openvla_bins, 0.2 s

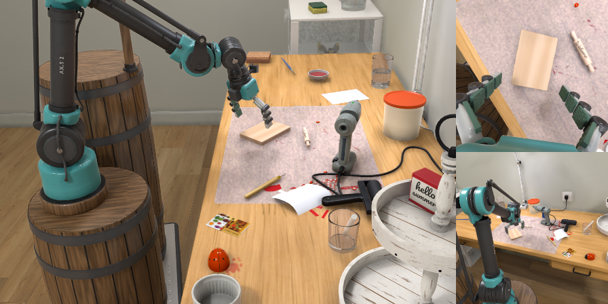R 82 -98 1577, 28 71 65, 70 31 -64, 116. Camera 733, -5 -88 -47

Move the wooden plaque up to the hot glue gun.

131 134 134 128 128 128 255
